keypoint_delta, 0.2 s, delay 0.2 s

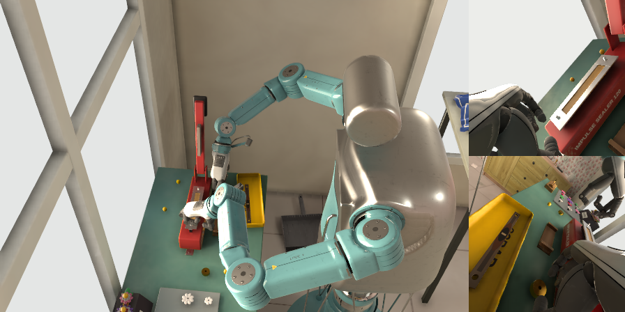R -43 1302 1158, 0 100 0, -28 0 -96, 21, tips 17 22 106, 17 72 108, 6 44 74. L -108 1219 930, -1 100 3, 95 2 -31, 15, tips 16 -26 105, 17 -68 105, 6 -44 73. Base. Camera 2119, 0 70 71, 100 0 0

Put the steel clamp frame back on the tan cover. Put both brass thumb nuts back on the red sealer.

R500500499500499496502499504t500500500i500500500m500500500 L516520416505499486500500504t500504501i499496502m500500502 B500500500
